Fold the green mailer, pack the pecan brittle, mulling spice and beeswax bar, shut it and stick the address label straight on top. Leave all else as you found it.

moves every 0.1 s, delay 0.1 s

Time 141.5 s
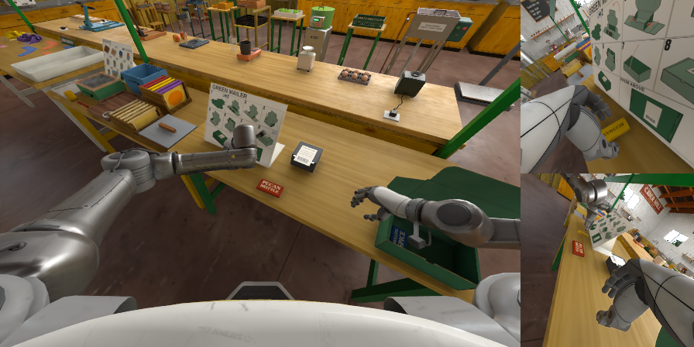C552 R585634316491598515452483586034t514526634i525576635m506576635r489576631e652529249 L474647392507599508569501428051t513483634i525416636m507415635r488415631e413590321 E500552

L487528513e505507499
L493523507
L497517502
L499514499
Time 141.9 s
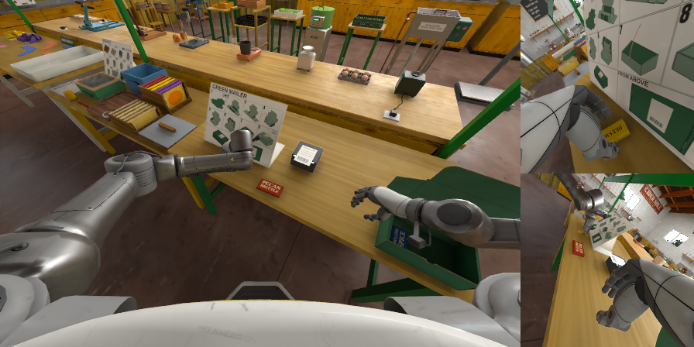C552 R585633316491598515452483586034t514526634i525576635m506576635r489576631e652529249 L470658397507599508569501428051t513483634i525416636m507415635r488415631e414593320 E500552

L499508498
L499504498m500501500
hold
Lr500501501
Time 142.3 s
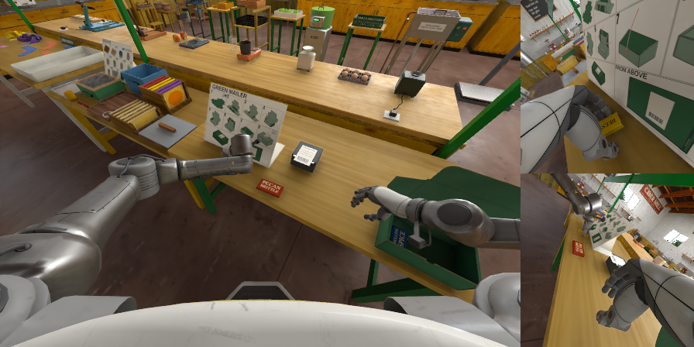C552 R585634316491598515452483586034t514526634i525576635m506576635r489576631e652529249 L470661397507599508569501428051t513483634i525416636m507415635r488415631e415594320 E500552

L499497498t500502500i500498500m500499500r500498501
L498485496500504500500t499505500i500494500m499495500r500494500
L497474494500508500500t499508500i500491500m499490500r500491500
L495475491500513500500t498510500i500490500m500489500r500490500e477484500
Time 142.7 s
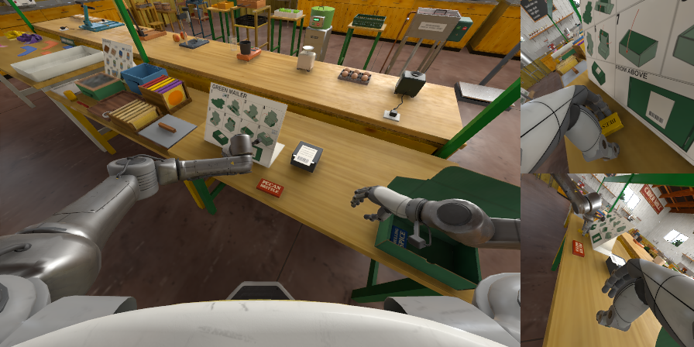C552 R585634316491598515452483586034t514526634i525576635m506576635r489576631e652529249 L470657396507599508567501425059t513486634i525411636m506411635r488411632e411592320 E500552

L493485489500517500500t498511500i500490500m500490500r500490500e474486497
L493495488500519500500t498511500i500490500m500491500r500490500e473490493
L493500488500519499500t498511500i500490500m500490500r500490500e475494491
L493501487499519499500i500493500r500493500e475493490
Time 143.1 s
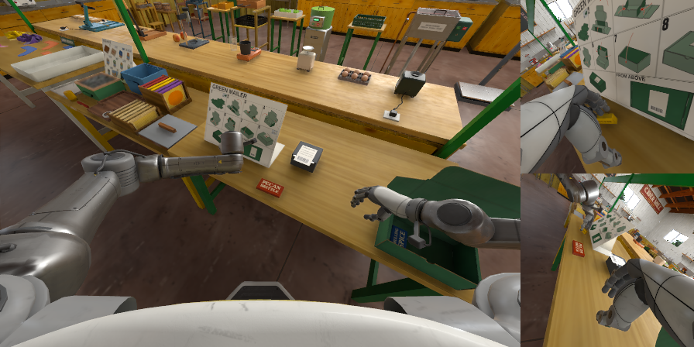C552 R585633316491598515452483586034t514526634i525576635m506576635r489576631e652529249 L468652392508599506547502412086t510500634i525398636m506398636r488397632e400587317 E500552

L492500486499519500500e475492490
L491499485500518500500e475491489
L490497484500518499500e475489489
L490496484500518499500
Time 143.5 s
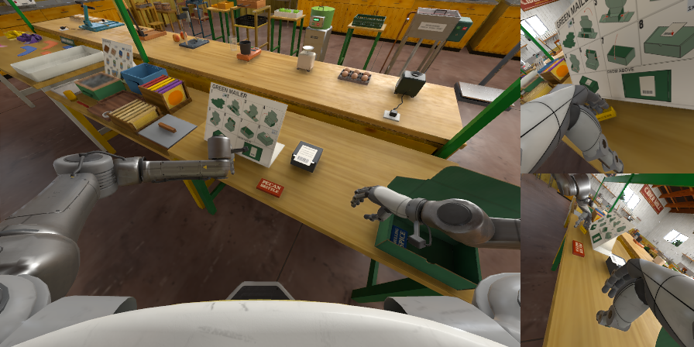C552 R585633316491598515452483586034t514526634i525576635m506576635r489576631e652529249 L465652386509600504522501402097t509505634i525392636m506393636r488392632e389583313 E500552

L489495483500519499500
L489493481500519500500
L487492479499519500500
L486493477499519499500
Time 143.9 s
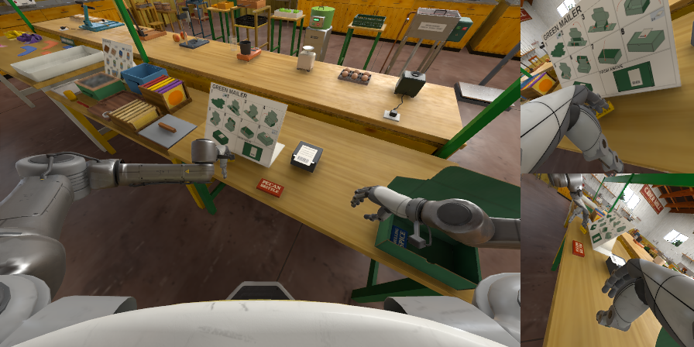C552 R585633316491598515452483586034t514526634i525576635m506576635r489576631e652529249 L461650380510600501498502400097t509505634i525392636m506392636r488392632e381579308 E500552

L484493475499518499500
L482494472500518500500
L482494471500518500500e477477482
L483495472499518500500e480475484
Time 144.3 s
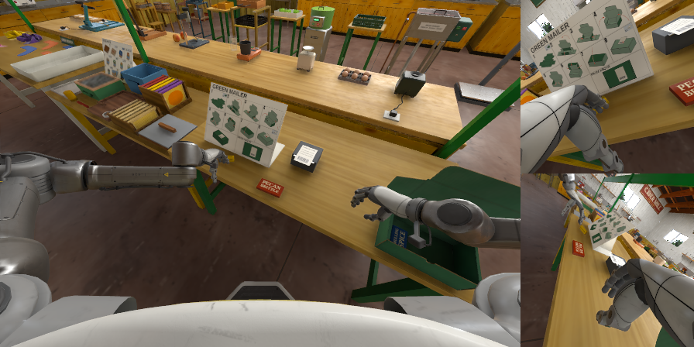C552 R585633316491598515452483586034t514526634i525576635m506576635r489576631e652529249 L455648368509600498468501405097t509505634i525392636m506392636r488392632e368569299 E500552

L486495477499517499500e485476488
L491497486499510499500
hold
L499500499500500500500
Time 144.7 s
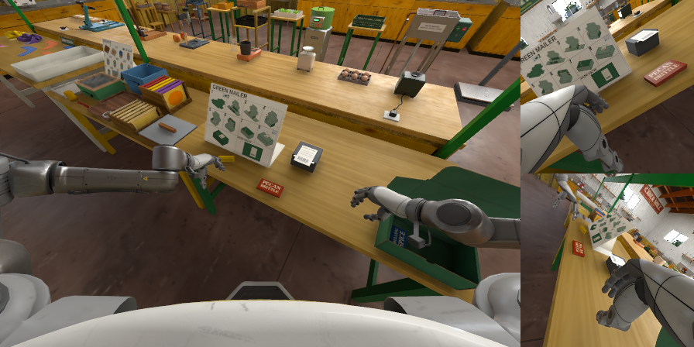C552 R585634317491598515452483586034t514526634i525576635m506576635r489576631e652530250 L450646360510599496451501413097t509505634i525392636m506392636r488392632e364563295 E500552

hold
L500499499500500500500
hold
hold
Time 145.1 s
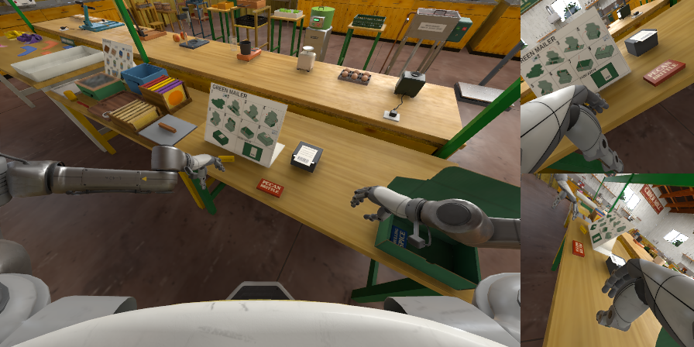C552 R585634316491598515452483586034t514526634i525576635m506576635r489576631e652529249 L450647360510599496451501413097t509505634i525392636m506392636r488392632e364564295 E500552

L500491504501504500500m500501500
L500485509503507499500t501496500i500504500m500505500r500504500
L502500516505512498500t501493500i500507500m500508500r500507500
L503521522506515498500t502491500i500510500m500510500r500510500
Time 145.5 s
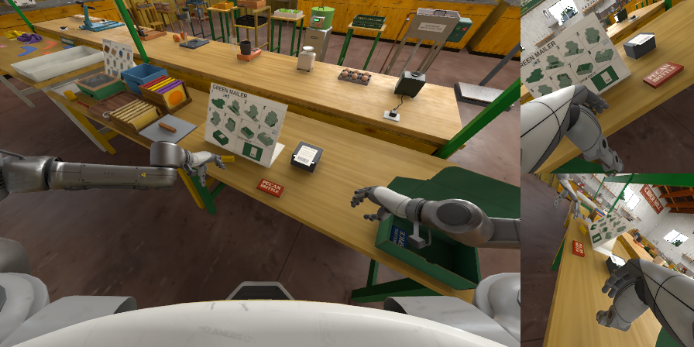C552 R585634316491598515452483586034t514526634i525576635m506576635r489576631e652529249 L450643363510599498445504416091t510503634i525395636m506396636r488394632e364561297 E500552

L506526531506517499500t502491500i500510500m500510500r500510500
L508519538506517500500t502491500i500510500m500505500r500510500
L512508543505517502500t500497500i500502500m500505500r500504500
L513498543505517504500t500497500i500503500m500504500r500504500
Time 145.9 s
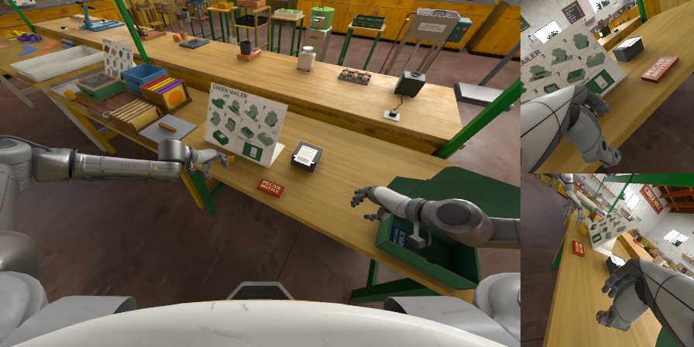C552 R585634316492598515452483586034t514526634i525576635m506576635r489576631e653529249 L453652375511599502429510431070t512492634i525407636m506406636r488406632e372561305 E500552

L511489536504516506500t500497500
L508486526502516507500e563448540
L508485517501515508500t500498500m500502500e562457532
L509488511500513508500t500490499i499505499m500504499
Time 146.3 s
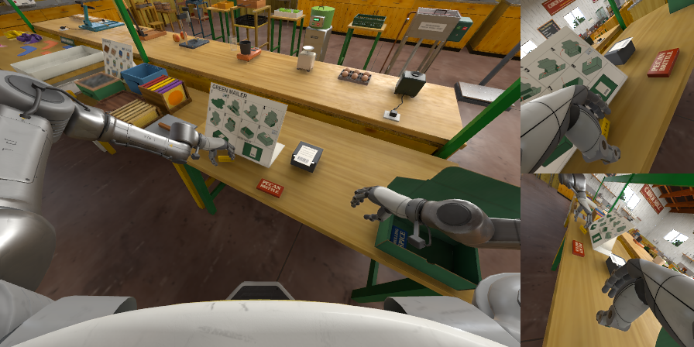C552 R585633316491598515452483586034t514526634i525576635m506576635r489576631e652529249 L457649391505600505412507453063t512489634i525410636m506410636r488410632e400538326 E500552

L507492506500507506500t500500499i500500499m500501500
Lt500502500i500499500m500499500
hold
hold
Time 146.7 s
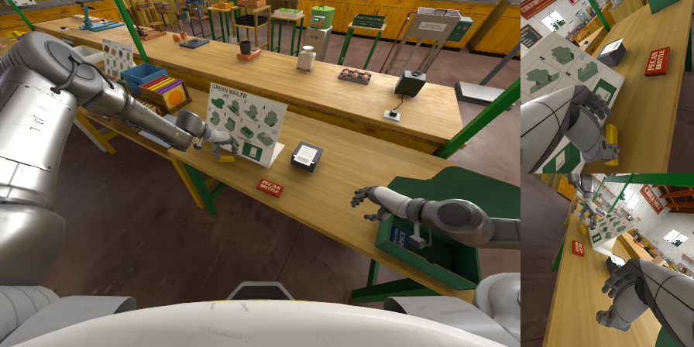C552 R585634316491598515452483586034t514526634i525576635m506576635r489576631e652529249 L460647394498600505408500461061t512487634i525410635m506411635r488410632e408533330 E500552

hold
hold
hold
L500500498
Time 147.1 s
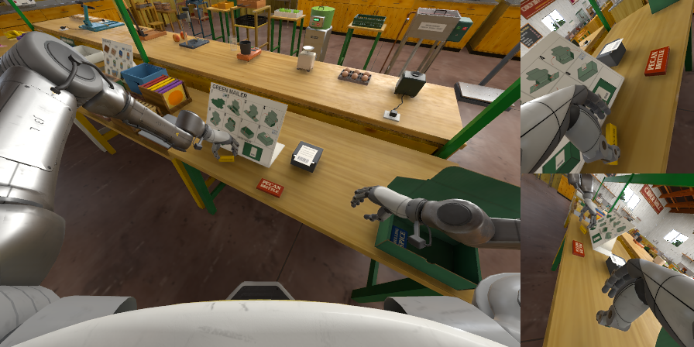C552 R585633316491598515452483586034t514526634i525576635m506576635r489576631e652529249 L460647394498600505408500461062t512488634i525410636m506411635r488410632e408533330 E500552

hold
L499499498
hold
hold
R484503511499505501500t499496500i500504500m500504500r500504500 L499499500500493499500t501496500i500503500m500503500r500503500
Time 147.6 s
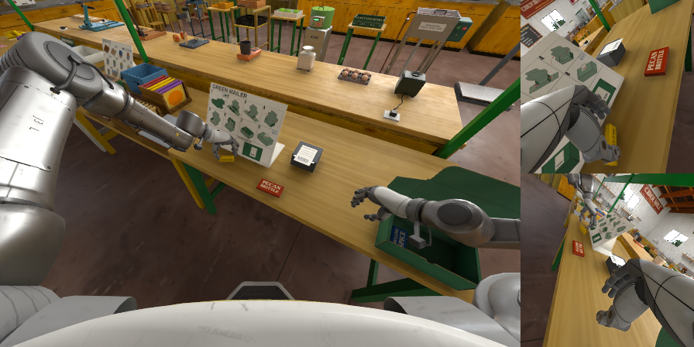C552 R585633316491598515452483586034t514526634i525576635m506576635r489576631e652529249 L460647393498600505408500461062t512488634i525410636m506411635r488410632e408533329 E500552

R469507523498511501500t499493500i500507500m500507500r500508500 L499499500499486498500t501495500i500505500m500505500r500505500
R459512531497515501500t498490500i500510500m500510500r500510500 L498501501498482497500t501495500m500505500r500505500
R455513533497517500500t498490500i500510500m500511500r500510500e482530575 L498501501499482497500t501496500i500505500m500505500r500505500
R452512532497518501500t498489500i500510500m500511500r500510500e472530579 L498500500499482498500t501496500i500505500m500504500r500504500
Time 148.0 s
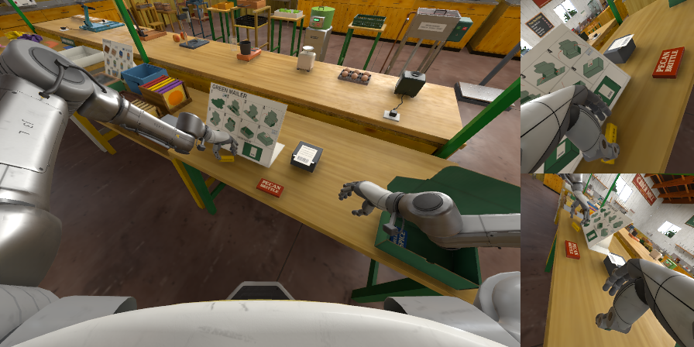C552 R573637326491599513466485593051t513517634i525585635m506585635r489585631e648540272 L460647394500600503417502444052t513483634i525415636m506416635r488415632e398539326 E500552

R449509530497518501500t498490500i500509500m500510500r500510500e464530577 L497498500499482498500t500498500i500502500m500501500
R448507527497518501500i500506500m500506500e457531572 L498498500499482498500t501487498i500507499m500504499
R447506525497519501500e449528569 L498498500499482497500t500499500i500501500m500501500
R445505524497519501500e443526564 L499499501499482497500
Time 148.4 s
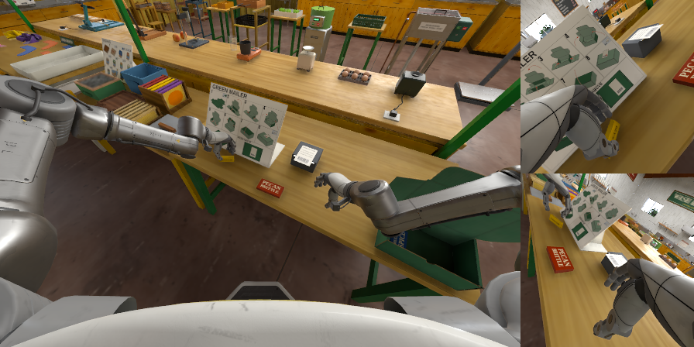C552 R553642338492599509491490599073t511506634i525595635m506596635r489596631e633551300 L460647394502600501435502424038t515475633i525422635m506420635r488418632e389551320 E500552

R444502523498519501500e440523557 L499499501499482498500
R443499521498519501500e437520550 L499500500499482498500
R443497519498519501500e435518543 L499499500500482498500
R443497517497519502500e434516536 L499499500500482498500
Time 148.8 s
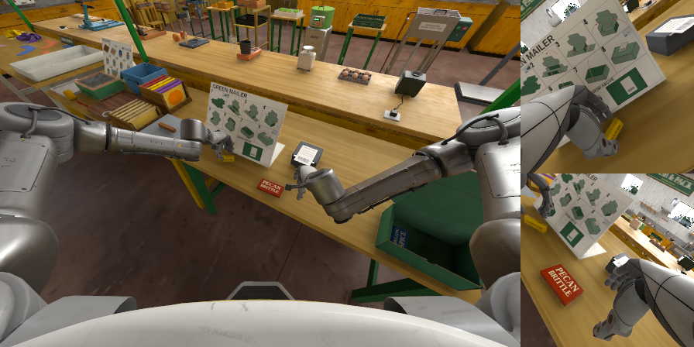C552 R534643347492599508515494599074t511506634i525595635m506596635r489597631e615558316 L459647395505600500454502411043t514479634i525420636m506420635r488418632e386557318 E500552

R445499515497519502500e437515529 L500499500499483498500
R456507511498515502500e447518519 L500499501499483498500
R469514508499511501500 L500499501499482498500
R485511504 L500499500499482498500
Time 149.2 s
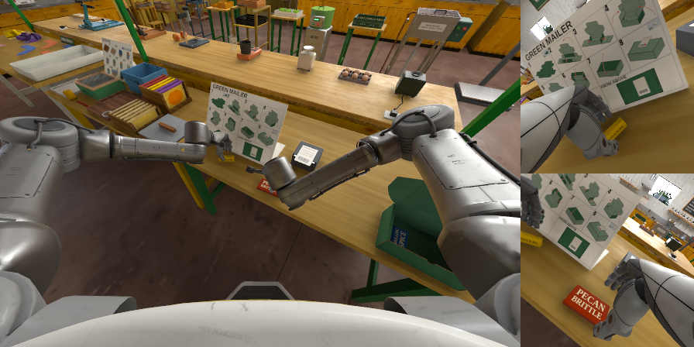C552 R511644354491599505542499591074t511505634i525596635m506596635r489597631e587566329 L459646396508600501481502402044t514479634i525420636m506420635r488418632e387564316 E500552

R495504500 L501498500499483498500
L501499499499490499500
L501499499
hold
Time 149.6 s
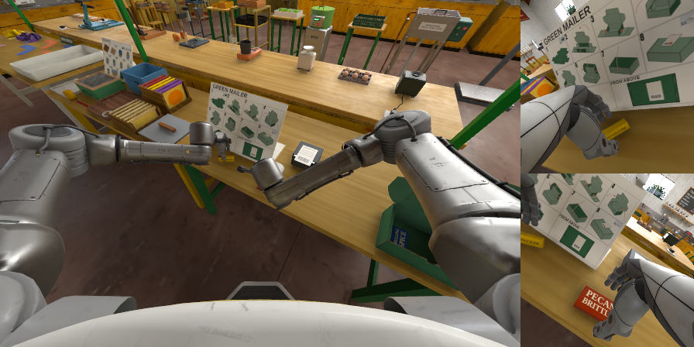C552 R508646355491599505544499590074t511505634i525596635m506596635r489597631e585568329 L459646396511599501500501400044t514479634i525420636m506420635r488418632e387567317 E500552

R501499500
hold
R501499499
hold
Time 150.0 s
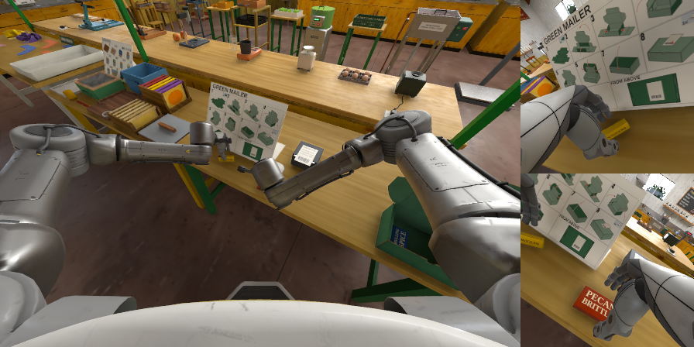C552 R508646355491599505544499590074t511505634i525596635m506596635r489597631e585568329 L459646396511599501500501400044t514479634i525420636m506420635r488418632e387566317 E500552

R502499499 L502498499
L502498499500499500500
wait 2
L500499499
R501507502 L500505504
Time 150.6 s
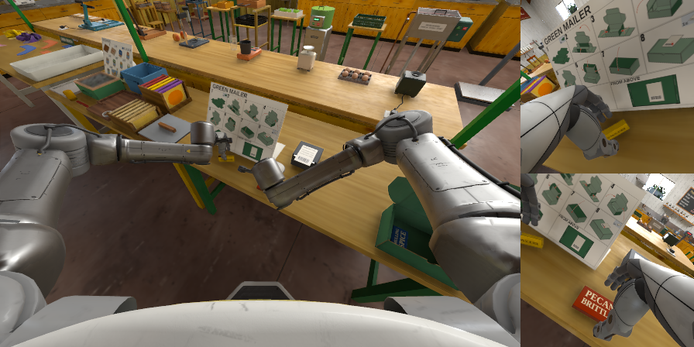C552 R509646355491599505544499590074t511505634i525596635m506596635r489597631e586567329 L459646396511599501501501400044t514479634i525420636m506420635r488418632e388567317 E500552

R502520508500501500500 L500516513
R503528510e496515497 L500523515
R502525507e496514497 L501522509
R501519502e497512497 L500519502
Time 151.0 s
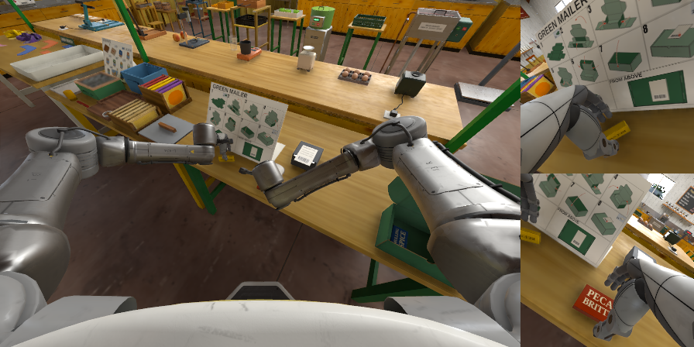C552 R509655358491600505545499589074t511505634i525596635m506596635r489597631e584573328 L459653401511599500501500400044t514479634i525420636m506420635r488418632e392572318 E500552

R501515499e497510498 L500516498
R501510499 L500511499
hold
R500501499
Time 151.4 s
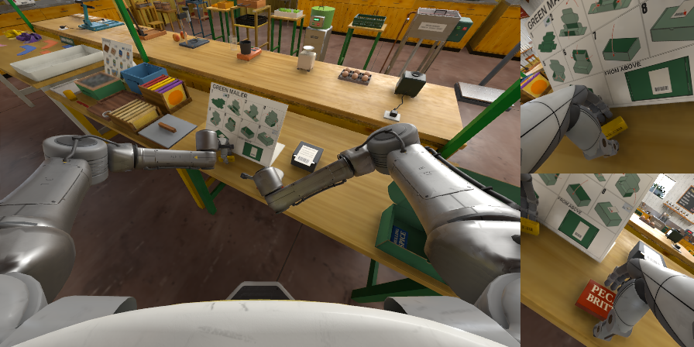C552 R510661358491599505545499589074t511505634i525596635m506596635r489597631e584576328 L459660401511599501501500400044t514479634i525420636m506420635r488418632e394576318 E500552

hold
hold
hold
hold
R500499499
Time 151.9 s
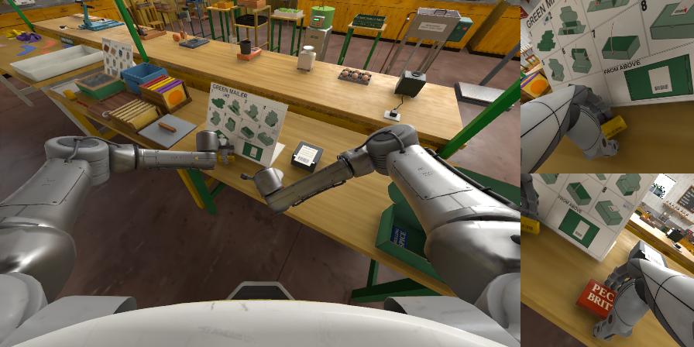C552 R509661358491599505545499589074t511505634i525596635m506596635r489597631e583576328 L459660401511599501501501400044t514479634i525420636m506420635r488418632e394576318 E500552

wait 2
Rt500502500i500496500m500497500r500496500 Lt500497500i500504500m500503500r500504500
Rt501503500i500494500m500495500r500494500 Lt501496500i500506500m500505500r500506500
Ri500494500m500495500 Lt501496500i500506500r500506500
Rt501503500i500494500m500495500r500495500 Lt501496500i500506500m501505500r500506500
Rt501503500i500495500m500495500r500495500 Lt501496500i500506500m501505500r500506500
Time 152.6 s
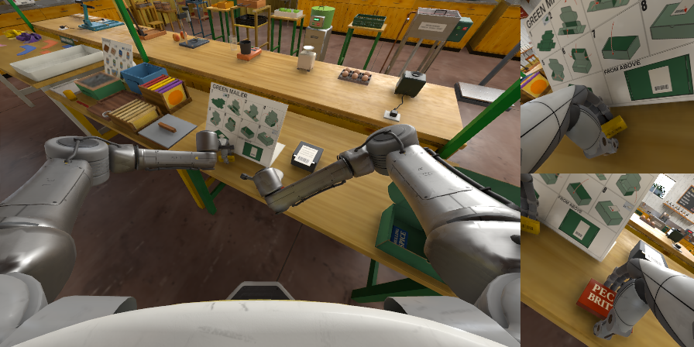C552 R509661358491599505545499589067t512508634i525590635m506592635r489591631e583576328 L459660401511599501501501400035t514476634i525425636m506424635r489424632e394576318 E500552

Rt501503500i500495500m500495500r500495500 Lt501496500i500506500m500505500r500506500
Rt501504500i500495500m500495500r500495500 Lt501496500i500506500m500505500r500506500
R500499499t501504500i500495500m500495500r500495500 Lt501496500i500506500m500505500r500506500
Rt501505500i500495500m500495500r500495500 Lt501496500i500506500m500505500r500506499
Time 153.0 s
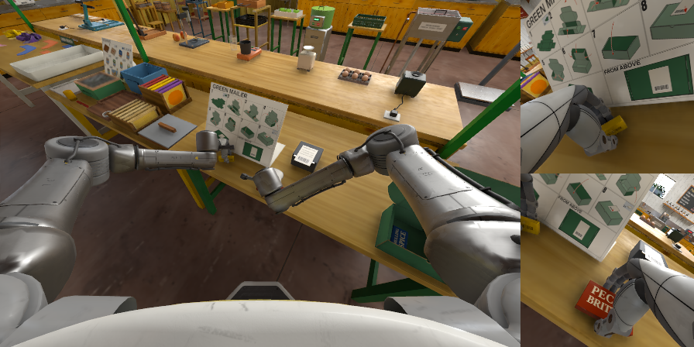C552 R509661358491599505545499589056t512512634i525583635m506585635r489585631e583576328 L459660401511599501501501400022t515470634i525434636m507431635r489432632e394576318 E500552

Rt500500499i500501500m500495500r499500500 Lt501496500i500506499m500505500r500506499
Rt500504500i500499500m500499500 Lt501496500i500507499m500505500r500506500
Rt501510499i500496499r500499500 Lt500498500i500506500m500505500
Rt501516499i499492499m500498499 Lt500501500i499500500m500505500r500499500
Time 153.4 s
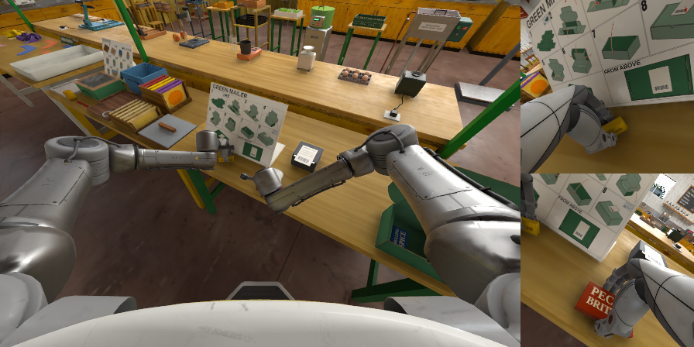C552 R509661358491599505545499589055t512512634i525582635m506583636r488584631e583576328 L459659401511599501501501400013t516467634i525440636m507438635r489439632e394576318 E500552

Rt501516499m500496499 Li499499499m500505500r500499499
Rt501516499i499491499m500494499r500498500 Lt500497500i500501499m500501500r500501499
Rt501515499 Lt501491498i500507499m500501499r500501500
Rt501515498 Lt502485497i499510498m500502498r500501500
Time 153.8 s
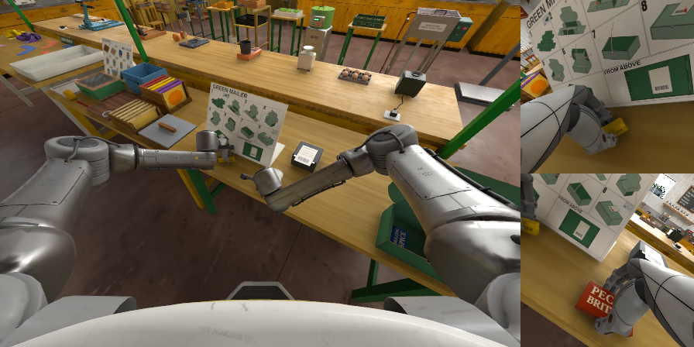C552 R509661358491599505545499589052t513514634i524582635m506583636r489583631e583576328 L459659401511599501501501400012t515468635i525440636m507440636r489439631e394576318 E500552

Rt501516498r500498500 Lt502483495i498511496m499504497r500501499
Rt501516498 Lt502484495i498510496r500502499
Rt501516498i500491499 Lt502484495
Rt501516498 Lt501484495r500501500
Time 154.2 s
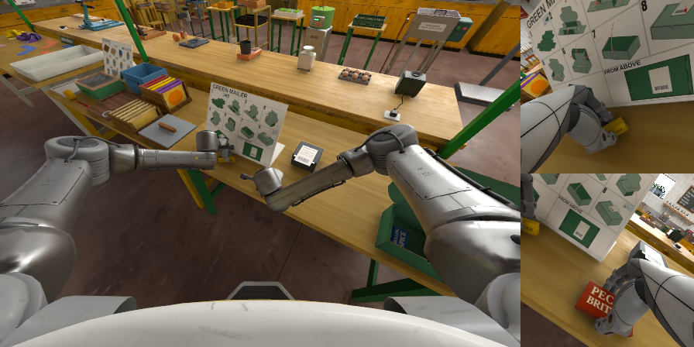C552 R509661358491599505545499589052t512513634i525582635m506582636r489583631e583576328 L459659401511599501501501400010t516467634i525442636m506440635r489440631e394576318 E500552

Rt501516498r500497500 Lt501484495
Rt501516498 Lt501484495
R501494499t501516498 L500494498t501484495
R501486499500499500500t501516498 L499484498t501484496m500504499
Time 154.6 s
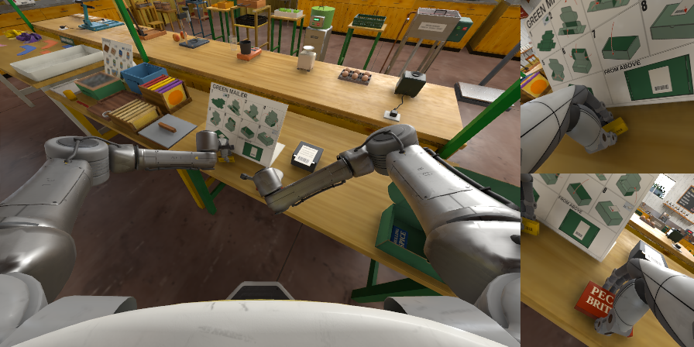C552 R509660358491599505545499589052t512513634i525581636m506582636r489583632e584576328 L459659401511599501501501400010t516467634i525442636m506440635r489440631e393575318 E500552

R501480499500496500500t501516498 L493472496t501484496
R501479498500491500500t501516498r500497499 L483465492t501484496e481474495
R502480498500487500500t501516498 L473462488t501484495i498510496e474467491
R502479498501485500500t501516498e515477501 L467462485t501484495
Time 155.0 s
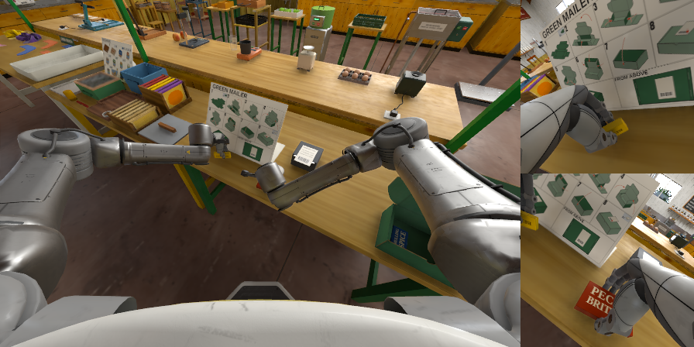C552 R509654358491599505537499593052t512513634i525581636m506582636r489582631e586572328 L454648399511599501501501400010t516467635i525442636m506440636r489439631e388569316 E500552

R502473498500484501500t501516499r500498500e517472500 L466463484500501500500t501484495
R502462497500484500500t501516499e519466499 L469464484t501484495
R502458497500484500500t501516499e520465497 L478472487499501500500t501484495
R502461497500484500500t501517498e518467496 L489486493t501484495
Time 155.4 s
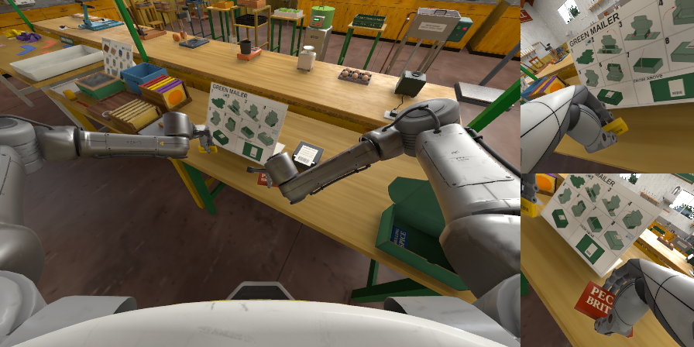C552 R510639357490599503512498599052t512513634i525581636m506582636r489583631e595557328 L441633393511599502500502400010t516467634i526442636m506440636r489439631e374554308 E500552

R502473499500487500500t501517498e514474496 Lt501484495
R501487500t501517498 L501500499t501484495i497511496
Rt501516498 Lt501484495
R500499498499500501500t501516498 Lt501484495
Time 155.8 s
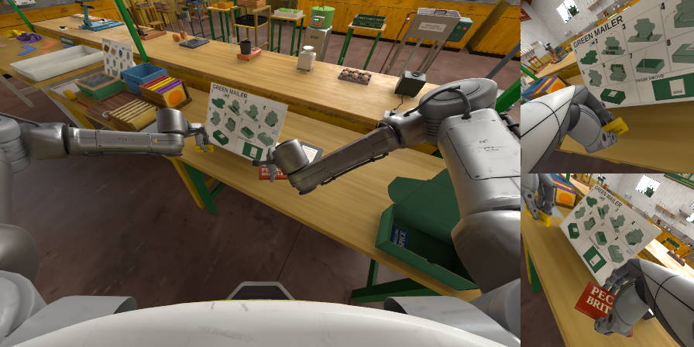C552 R510632357490599502501498600052t512513634i525581636m506582636r489583631e598550327 L439632393511599501500501400010t516467634i525442636m506440636r489439631e373553307 E500552

R501499498t501516498 Lt501484495
R501499499500500500500t501516498 Lt501484495
Rt501516498 Lt501484495 B499497497
Rt501516498 Lt501484495 B496490489
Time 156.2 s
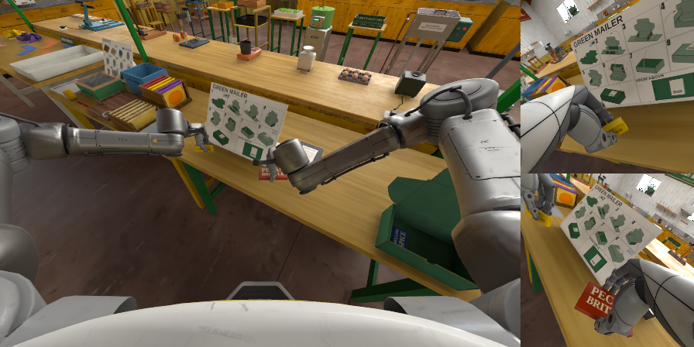C552 R510632357490599501500499600052t512513634i525581636m506582636r489583631e599550327 L440632392511599501500501400010t516467634i525442636m506440636r489439631e374553307 E500552

Rt501516498 Lt501484495 B492479477
Rt501516498 L505497498t501484495 B487468464
Rt501516498 Lt501484495m500503498 B483458452
Rt501516498 Lt501485495 B479450443
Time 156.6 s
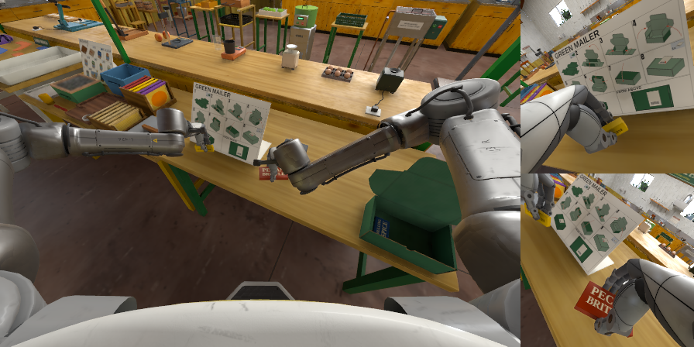C552 R511632357490599501501499600052t512513634i525581636m506582636r489583631e601549326 L441632392511599501500501400010t516467634i525442636m506440635r488439631e375552307 E500551

Rt501516498 Lt501485495 B476443436
Rt501516499 Lt501485496 B474439430
Rt501516499 Lt501484496m500503499 B472437428
Rt501516498 Lt501485496 B472437428
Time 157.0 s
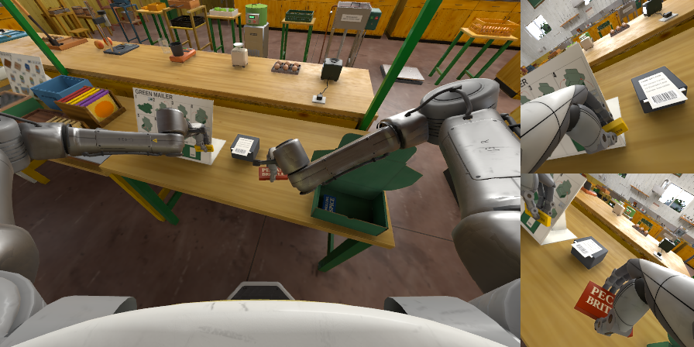C552 R510632357490599501501499600052t512513634i525581636m506582636r489583631e593550330 L440632392511599501500501400010t516467634i525442636m506440635r488439631e368552304 E500552

Rt501517498 Lt501484496 B473439430
Rt501517498 Lt501484496 B476444435
R499499499t501516498 Lt501484495 B479450442
Rt501516498 Lt500485495i498512495 B483458451
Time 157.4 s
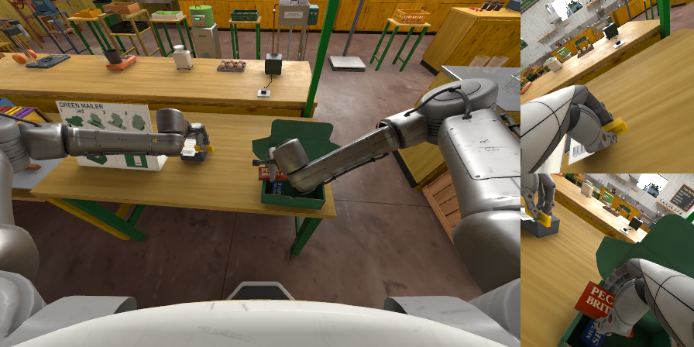C552 R510632357489599501500499600052t512513634i525581636m506582636r489583631e597550327 L439632392510599501500501400010t516467635i525442636m506440635r488439631e372553307 E500552

Rt501516498 Lt500485495 B487467462
Rt501516498 Lt500485496 B491478475
Rt501516498 Lt500484496 B496489488
Rt501516498 Lt501484496
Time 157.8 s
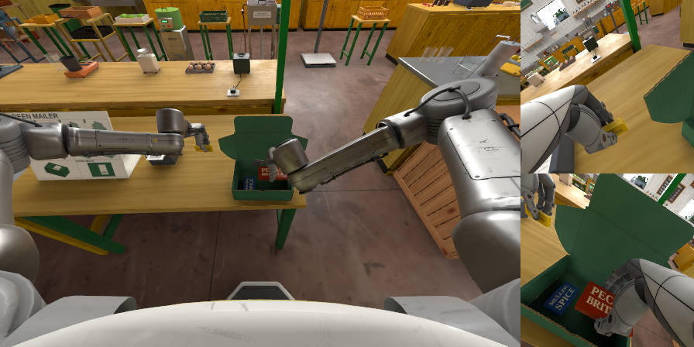C552 R509632357489599501500499600052t512513634i525581636m506582636r489583631e596550327 L439632393510599501500501400010t516468634i525443636m506441635r488439631e371553308 E500552

Rt501516498 Lt501484496
Rt501516498 Lt501484496
Rt501516498 Lt501484496
Rt501516498 Lt501484495
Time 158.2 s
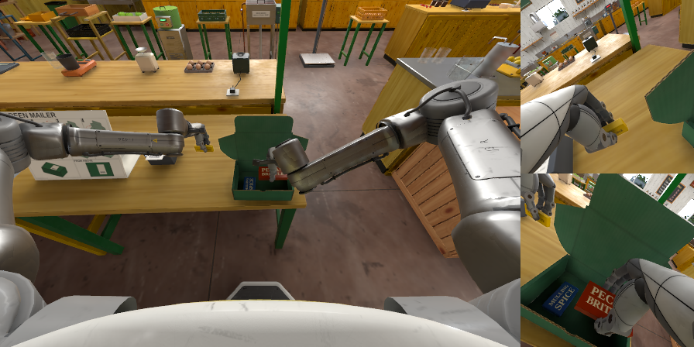C552 R510632357490599501501499600052t512513634i525581636m506582636r489583631e599550326 L440633392511599500500501400010t516468635i525443636m506440635r488439631e374553307 E500552

Rt501516499 Lt501484495
Rt501516499 Lt501484495
Rt501516498 Lt501484495
Rt501517498 Lt501484495
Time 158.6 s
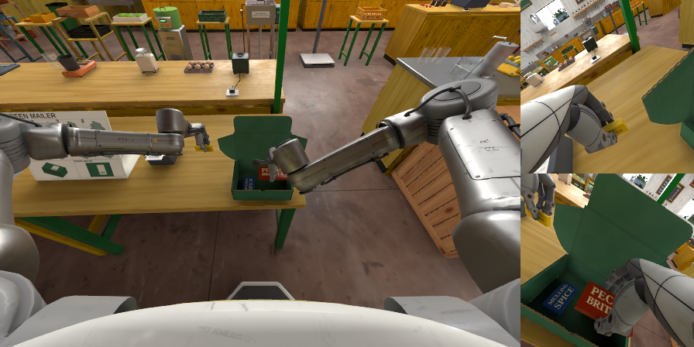C552 R510632357490599501501499600052t512513634i525581636m506582636r489583631e599550327 L439632393511599501500501400010t516467635i525443636m506440635r488439631e373553307 E500552

Rt501517498 Lt501484495
R502505502t501516498r500497499 L501498494t501484495
R504520509t501516498 L502499484t501484496m500502499
R505535513t501516498e498525499 L503500475t500484496
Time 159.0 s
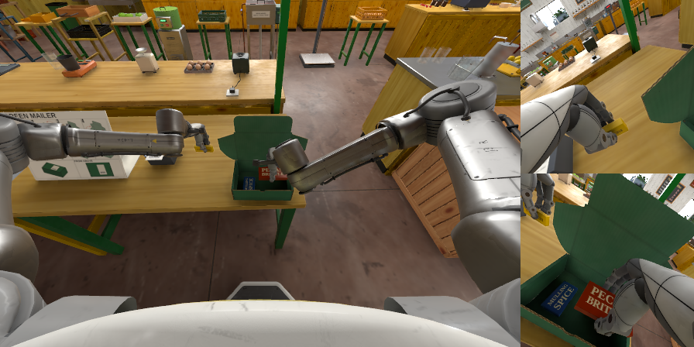C552 R510634358490599501500499600052t512513634i525581636m506582636r489582631e599550327 L440632391511599501500501400010t516467634i525443636m506440635r488439631e373553307 E500552

R504543511t501516498r500498500e495530499 L503500471t501484496
R502543505t502516498e493530499 L503500471t501484495
R501539501t502516498 L503500471t501484495
R500532499t502516498 L503500471t501484495
